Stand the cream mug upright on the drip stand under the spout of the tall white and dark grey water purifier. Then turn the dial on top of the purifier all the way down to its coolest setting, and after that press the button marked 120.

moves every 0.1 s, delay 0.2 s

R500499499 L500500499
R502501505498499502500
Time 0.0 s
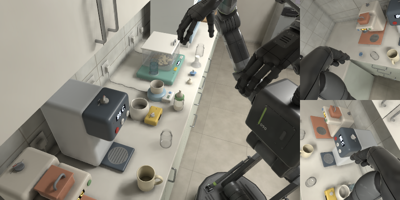C543 R544600435500600499409500458096t515488623i521606624m504606625r487607622l472604602e586610492 L571592364500600500591500542096t515512623i521394624m504394625r487393622l472396602e642599348

R506505515496498504500
R509511530492496508500 L501499498
R510516542489495511500
R507524549487494513500 L501499500
R502531549486492513500
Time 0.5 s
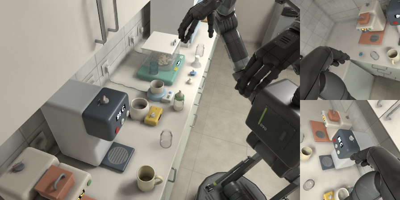C543 R546602443493599492411490456096t515488623i521606624m504606625r487607622l472604602e587615501 L571592364500600500591500542096t515512623i521394624m504394625r487393622l472396602e641599348

R494538546486491513500
R486541541486491513500
R480544535487491513500
R476546531487490512500
R473546527487489512500
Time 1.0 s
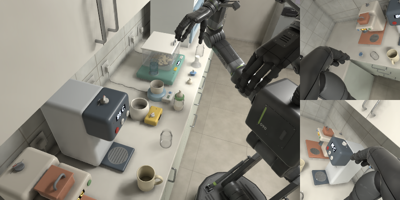C543 R544617463475592469421462451096t515488623i521606624m504606625r487607622l472604602e587648528 L571592365500600500591500542096t515512623i521394624m504394625r487393622l472396602e642599348

R470545523486489512500
R468542518486489512500e512566501
R468538512487489512500
R468533506487489512500
R467529500487489513500
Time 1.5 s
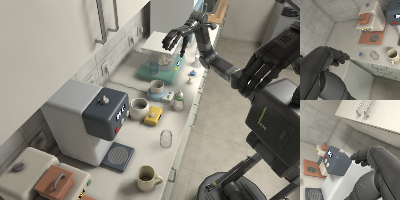C543 R529640476465573442443434451096t515488623i521606624m504606625r487607622l472604602e589686534 L571592365500600500591500542096t515512623i521394624m504394625r487393622l472396602e642599347

R467524492487489513500
R467519485487489513500
R469510473487489513500
R470501462488489513500
R476492452491491511500e471496485
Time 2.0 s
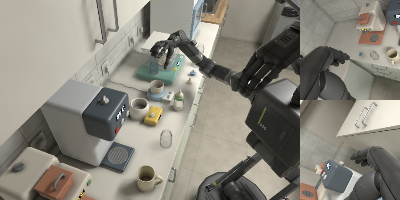C543 R515651474464553423465416458096t515488623i521606624m504606625r487607622l472604602e591701531 L571592364500600500591500542096t515512623i521394624m504394625r487393622l472396602e642599348

R482486445494493509500e467495482
R490482440497495507500e465496478
R495481439500496505500e467494478
R499480439503498503500
R502481439506500502500
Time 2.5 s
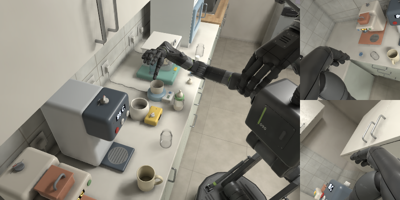C543 R504646449469536412487407467096t515488623i521606624m504606625r487607622l472604602e577699523 L571592364500600500591500542096t515512623i521394624m504394625r487393622l472396602e642599347

R505483438508501500500
R507486438511502499500
R509492437513504498500
R510497436516505498500
R510504438518506498500
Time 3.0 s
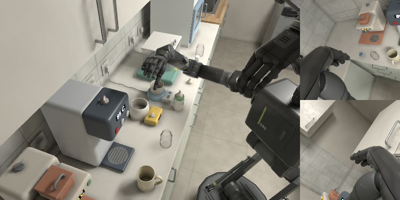C543 R505639422470545416488411457096t515488623i521606624m504606625r487607622l472604602e563690514 L571592364500600500591500542096t515512623i521394624m504394625r487393622l472396602e642599347

R509510442520506497500
R508517448520507497500
R507522453520507498500e482477466
R506528458521507499500e485480467
R504533462521506500500
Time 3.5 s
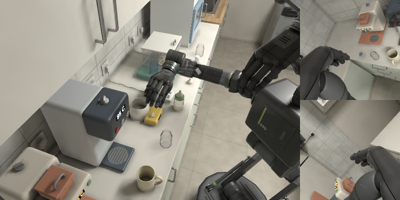C543 R509645392466571438479430431096t515488623i521606624m504606625r487607622l472604602e550677498 L571592364500600500591500542096t515512623i521394624m504394625r487393622l472396602e642599347

R503538466521506501500
R501542470521505502500
R500547474521505504500
R498551477520504505500
R497554480520503507500
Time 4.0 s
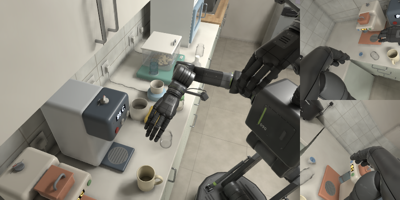C543 R510664377461587470472458414096t515488623i521606624m504606625r487607622l472604602e544670481 L570592364500600500591500542096t515512623i521394624m504394625r487393622l472396602e642599348

R495556484519502509500
R494557488519501511500e497508481
R493557491518501512500
R493555494517500513500
R493553495515499513500
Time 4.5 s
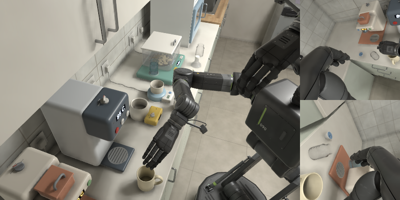C543 R507688370450587498472481406096t515488623i521606624m504606625r487607622l472604602e541673469 L570592364500600500591500542096t515512623i521394624m504394625r487393622l472396602e642599348

R494544497512499511500
R495533498509499509500
R498519499506499506500
hold
R501500500
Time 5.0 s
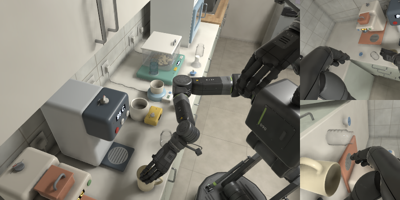C543 R502712369434573517475499403096t515488623i521606624m504606625r487607622l472604602e541680462 L570592364500600500591500542096t515512623i521394624m504394625r487393622l472396602e642599348

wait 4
R502498500
R502497500
hold
hold
hold
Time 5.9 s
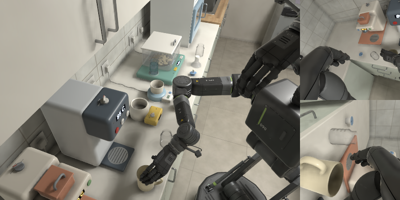C543 R502713369433572517475500403096t515488623i521606624m504606625r487607622l472604602e541681462 L570592364500600500591500542096t515512623i521394624m504394625r487393622l472396602e642599348

R499508500
R497518501
R495528501e501512501
R494530502e501512501
R495528501
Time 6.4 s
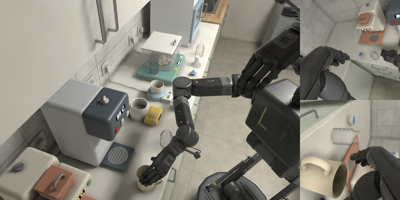C543 R501718369433572517475500403096t515488623i521606624m504606625r487607622l472604602e541683462 L570592364500600500591500542096t515512623i521394624m504394625r487393622l472396602e642599348

R497522501
R499512500
R500504500
hold
hold
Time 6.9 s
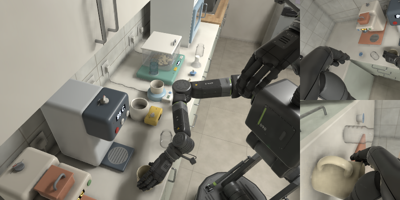C543 R499729369433572518475500403096t515488623i521606624m504606625r487607622l472604602e542688462 L570592364500600500591500542096t515512623i521394624m504394625r487393622l472396602e641599348

Rt500505501i500495501m500495500r500495500l500497502
hold
Rt500504501i500495501m500495500r500495500l500497502
Rt500506500i500494500m500495500r500495500l500496502
Rt500506500m500495500r500495500
Rt500505500i500496500m500495500r500495500l500497501
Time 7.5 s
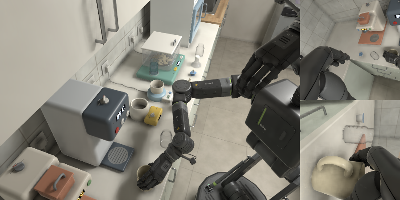C543 R499729369433572517475500403093t515493624i521600625m504601625r488601622l472601604e542688462 L570592364500600500591500542096t515512623i521394624m504394625r487393622l472396602e641599348

Rt500505500i500495500m500495500r500495500l500499501
Rt500506500i500495500m500495500r500495500
Rt500506500i500499500m500495500r500495500l500496502
Rt500505500i500502500m500495500r500495500l500499500
Rt500508500i500495500m500498500r500495500l501497501
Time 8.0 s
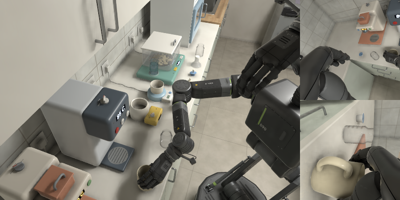C543 R499728369433572517475500403076t515502624i521592625m504593625r488593622l472598606e542688462 L570592364500600500591500542096t515512623i521394624m504394625r487393622l472396602e641599348

Rt501525499i500485501m500494500l501494502
Rt502541493i499477499m500489499r500495500
Rt503546491i499476499m500486499r500494500
R501493500t503546490i499474498m500485498r500493500l500497501
R501484500
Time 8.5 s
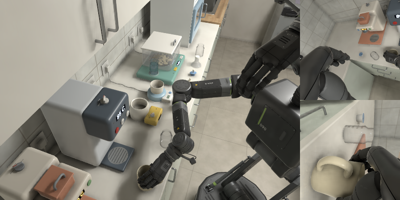C543 R499729369433572518475500403071t515506624i521591626m504592625r487589622l473590609e542688462 L570592364500600500591500542096t515512623i521394624m504394625r487393622l472396602e641599348

R501476499
R501474499
R502479500
hold
R502495500t500545490
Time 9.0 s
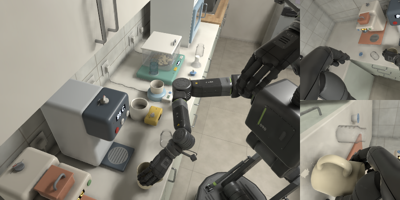C543 R499721369433572517475500403070t517506625i521591625m503592625r487588622l473588609e541685463 L570592364500600500591500542096t515512623i521394624m504394625r487393622l472396602e642599348

hold
hold
R495498506500503500500
R488498514500506500500
R478498524500510500500t499545490m501485499
R472498530500512500500e501497512
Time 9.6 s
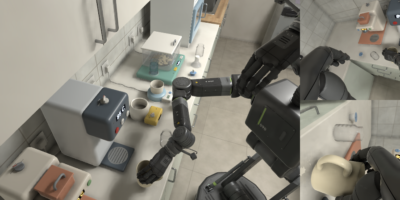C543 R498719371433572519473500404070t517506625i521591626m503592625r487588622l473588609e541684463 L570592364500600500591500542096t515512623i521394624m504394625r487393622l472396602e642599348

R467498536500514500500e501496513
R465498538500515500500e501496513
R465499538500515501500e501499511
R465498537500515501500e501499509
R465499534500513501500t499545489m501485498r501493500e501499506
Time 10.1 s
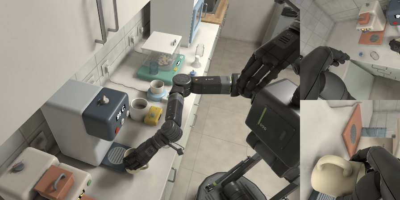C543 R483720387439572533453500412070t516506625i521591626m504592625r487589622l473588609e542683468 L570592364500600500591500542096t515512623i521394624m504394625r487393622l472396602e642599348

R467500530500510500500
R471502523500506500500
R477504516500504500500
R486506508
R495507502
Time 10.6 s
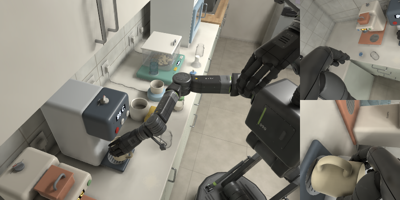C543 R466721402446572543438500421070t515506624i521591626m504592625r488589622l473588609e542683471 L570592364500600500591500542096t515512623i521394624m504394625r487393622l472396602e642599348

hold
R502501500
hold
hold
hold
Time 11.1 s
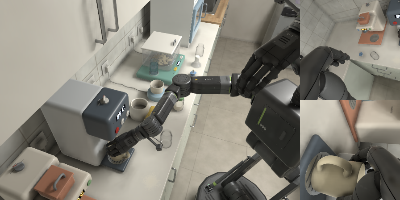C543 R463724403446572543438500422070t515506624i521591626m504592625r488589622l473588609e542684470 L570592364500600500591500542096t515512623i521394624m504394625r487393622l472396602e642599348

R501498499t499524498i500487500m501492500r500497500
Rt501500500i500499500m500499500r500499500
Rt500499500i500501500m500501500r500501500l500501500
Rt500499500i500502500m500502500r500502500
Rt499500500i500502500m500502500r500503500l500502499
Rt499499500i500503500m500503500r500503500l500503499
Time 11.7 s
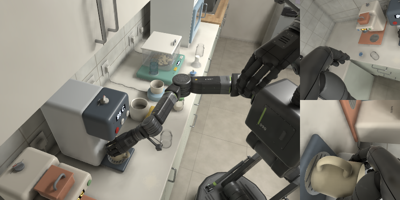C543 R463724403446572543438500422074t515503624i521592625m504593626r488589622l473588609e542684470 L570592364500600500591500542096t515512623i521394624m504394625r487393622l472396602e642599348

Rt500490499i500508500m500508500r500508500l500508497
Rt500486499i500508500m500512500r500513500l500511495
Rt500486498i500507499r500510500l500510495
Ri500504499r500508500l500508496
Rt500498500i500503499
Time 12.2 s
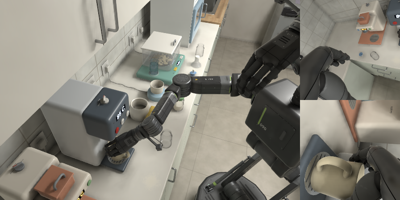C543 R463724403446572543438500422092t515494624i521601625m504602626r487599622l473596607e542684470 L570592364500600500591500542096t515512623i521394624m504394625r487393622l472396602e642599348

Rl499505497
hold
hold
hold
hold
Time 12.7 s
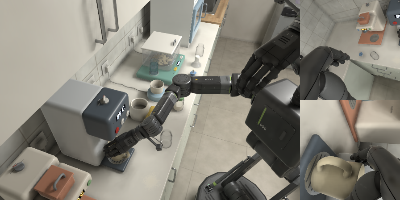C543 R463724403446572543438500422096t515487623i521606624m504607626r487607622l473602603e542684470 L570592364500600500591500542096t515512623i521394624m504394625r487393622l472396602e642599348

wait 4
R506497496
R515497489
R525496480
R532496474
R536495471e498498486
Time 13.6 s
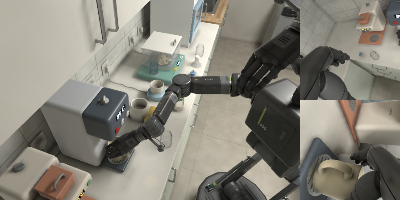C543 R466723401446572543438500422096t515488623i521606624m504607626r487607622l473601604e542684470 L570592364500600500591500542096t515512623i521394624m504394625r487393622l472396602e642599348

R537494470500501500500e498496483
R535483475498502501500
R532468480495505501500
R528452486492507501500
R527445489490508501500
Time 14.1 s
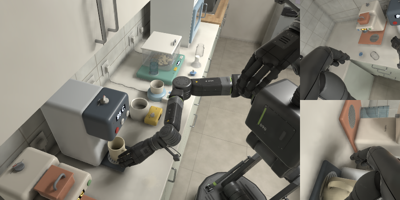C543 R481721389446572543437499422096t515488623i521606624m504607626r487607622l473601604e541684464 L570592364500600500591500542096t515512623i521394624m504394625r487393622l472396602e641599348

R524442492489509502500
R521440495489510502500e500474492
R516439498489511501500
R511436501488511502500
R508437504488511502500
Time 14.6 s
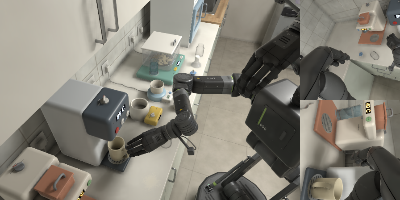C543 R494693384450578537426484434096t515488623i521606624m504607626r487607622l473601604e541675460 L570592364500600500591500542096t515512623i521394624m504394625r487393622l472396602e642599348

R507436506488511502500
R505436508488511502500e505470494
R502437511487511502500e506468497
R494439515487512502500
R483445521486513501500
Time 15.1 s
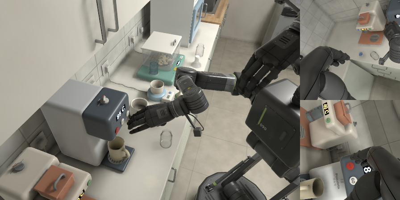C543 R497663386454584529416470454096t515488623i521606624m504607626r487607622l473601604e542662457 L570592364500600500591500542096t515512623i521394624m504394625r487393622l472396602e642599348

R472456526486513500500
R465467531486513500500
R466477529488512500500
R473485523491509500500
R484490514495506500500
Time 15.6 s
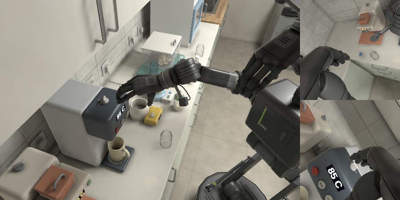C543 R486642397459590518409463481096t515488623i521606624m504607626r487607622l473601604e545651457 L571592364500600500591500542096t515512623i521394624m504394625r487393622l472396602e641599348

R494495506
hold
R502498499500500501500
hold
Rt501500500
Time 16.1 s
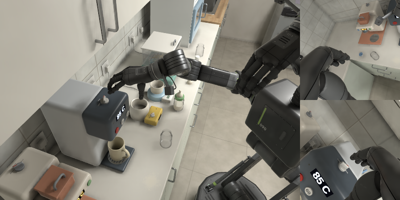C543 R479639402461591515408462490096t515488623i521606624m504607626r487607622l473601604e545650457 L570592364500600500591500542096t515512623i521394624m504394625r487393622l472396602e641599348

Rt518510502i500506497m500503499
Rt548539497i502518491m500515497r499507497l498504498
Rt559569479i504531480m500527492r498515494l495510494
Rt538588459i505531476m500537482r496530483l491516488
Rt496582454i503519484r496531478l490515487
Rm501515489l492514486
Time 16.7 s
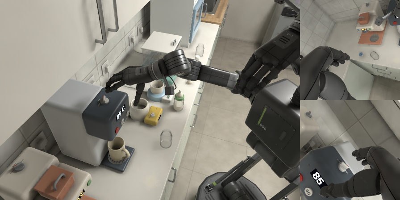C543 R479639402461591515408462490086t561521621i523623616m504622623r486614619l471605602e545650457 L570592364500600500591500542096t515512623i521394624m504394625r487393622l472396602e641599348

Rt484519490i501504496m501507493r499506494l496505495
Rt494502502i501501499m500496504r500498502l498502497
Rt495492510i502489510m500449521r501473519l500491507
Rt487487515i502479517m500401501r505420514l506455516
Rt478482514i502473518m501403458r507399474l515424493
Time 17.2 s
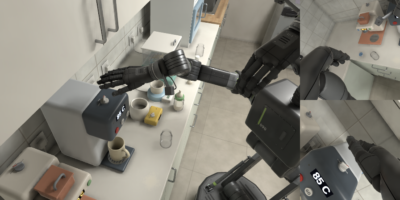C543 R479639402461591515408462490030t561600577i527641600m504650606r483642600l461620589e545650457 L570592364500600500591500542096t515512623i521394624m504394625r487393622l472396602e641599348

Rt479485509m502442442r506427440l516430459
Rt485493502i500488505l517466449
Rt494497499i500495502m500499487
Rt498497501m500500493l500500491
R500499500t500497502m500501495l500501497
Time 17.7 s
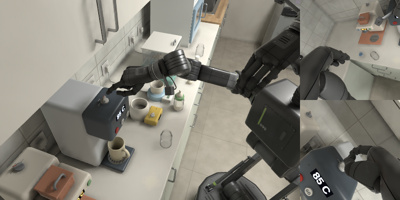C543 R479639402461591515408462490000t535581594i529612620m505539571r490537564l479537566e545650457 L570592364500600500591500542096t515512623i521394624m504394625r487393622l472396602e641599348

R493502502t500497502
R484507505t499499500
R475511508t500500499
R472514510
R479516507
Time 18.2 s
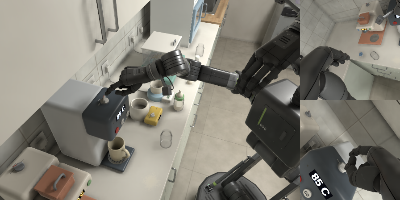C543 R477639403461591515408462490000t533578595i529610621m505540564r490537559l478538555e545651457 L570592364500600500591500542096t515512623i521394624m504394625r487393622l472396602e641599348

R489517504
R499516501e498509511
R505514500e499508513
R508510500e499506510
R510506500e499507507
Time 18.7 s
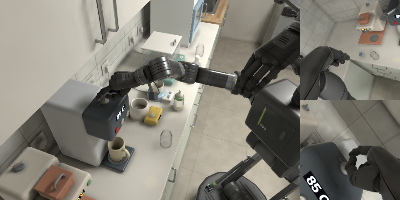C543 R467648406461591515408462490000t533578594i529610621m505540564r490537559l478538554e543655459 L570592364500600500591500542096t515512623i521394624m504394625r487393622l472396602e642599348

R510501500
R510499498
R510499497
R510498498
R510499500i500497501
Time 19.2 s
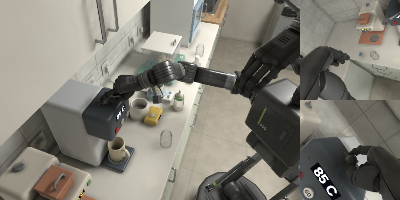C543 R471651407461591515408462490000t533578594i529612620m505540564r490537559l478538554e543657463 L570592364500600500591500542096t515512623i521394624m504394625r487393622l472396602e642599348

R509499501
R508499503i499496502
R508498504
R507498505
R506498505
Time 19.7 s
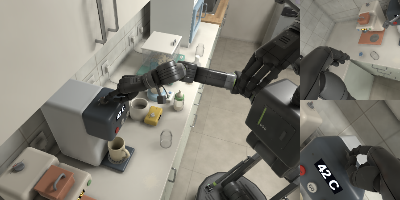C543 R474651407461591515408462490000t533578594i529611621m505540564r490537559l478538554e543658464 L570592364500600500591500542096t515512623i521394624m504394625r487393622l472396602e642599348

R504499506
R503499507
R501499506i498499500
R500498505
hold
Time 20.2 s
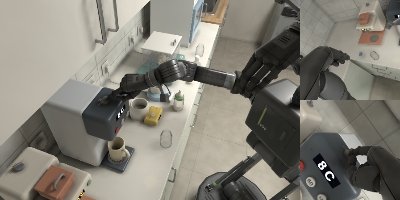C543 R476651409461591515408462489000t533578594i530609622m505540564r490537559l478538554e543659467 L570592364500600500591500542096t515512623i521394624m504394625r487393622l472396602e642599348

Ri497500500
Ri496501500
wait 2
R502498500i496502499
R504497497
R506491495i496502499
R507484496500500501500i497502499
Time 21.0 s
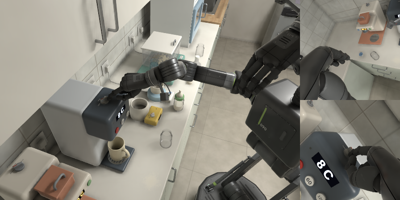C543 R476651410461591515408462489000t533578594i530608622m505540564r490537559l478538554e543659468 L570592364500600500591500542096t515512623i521394624m504394625r487393622l472396602e642599348

R512479498501498501500i499501500
R520479502503496501500i502500500
R536487508506493503500i503500500
R548500513508489504500e504504534
R549520515511486505500i501500500
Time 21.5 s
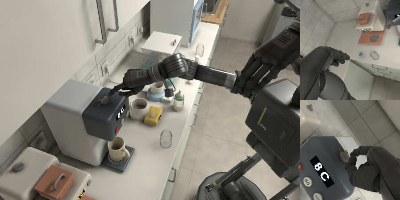C543 R480645409459590515409461487000t533578594i526610621m505540564r490537559l478538554e544655467 L570592364500600500591500542096t515512623i521394624m504394625r487393622l472396602e642599348

R541535515512486504500
R524550511512486503500
R510556508510487503500
R499559506509489503500
R494554506508490503500e510527528
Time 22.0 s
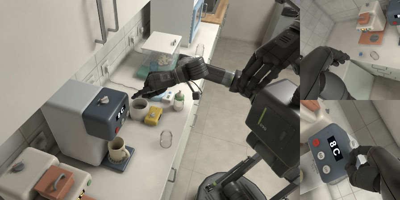C543 R498652415449584520416458464000t533578594i528610621m505540564r490537559l478538554e546663484 L571592364500600500591500542096t515512623i521394624m504394625r487393622l472396602e641599348

R488539507e509518522
R484520507502497501500e507509516
R485507506501499500500
R488501504
R492499502
